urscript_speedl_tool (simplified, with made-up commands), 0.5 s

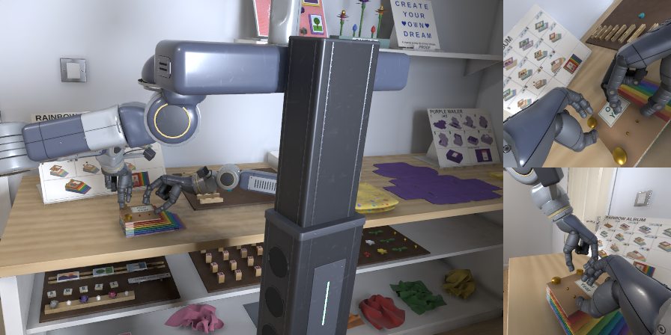R -256 486 1111, -61 74 -30, -76 -43 48, 29, tips 16 25 124, 23 69 125, 6 69 125, -10 40 66, -22 39 60. L -342 481 1117, 0 100 -1, 11 -1 -99, 30, tips 15 -24 124, 24 -69 125, 6 -69 125, -10 -40 66, -21 -39 60. Base. Camera 556, 2 30 95, 100 -6 0

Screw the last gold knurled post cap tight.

right: speedl(in_tool([0.000, 0.000, 0.000, 0.00, 0.00, 0.00]), a=5)
right: rq_move(145)
right: set_thumb([0.000, 0.000, 0.000])
right: set_index([0.000, 0.000, 0.000])
right: set_middle([0.000, 0.000, 0.000])
right: set_ring([0.000, 0.000, 0.000])
right: set_little([0.000, 0.000, 0.000])
left: speedl(in_tool([0.000, -0.001, 0.013, 0.01, 0.00, -1.54]), a=5)
left: rq_move(176)
left: set_thumb([0.000, 0.000, 0.000])
left: set_index([0.000, 0.000, 0.000])
left: set_middle([0.000, 0.000, 0.000])
left: set_ring([0.000, 0.000, 0.000])
left: set_little([0.000, 0.000, 0.000])
set_base([0.000, 0.000, 0.000])
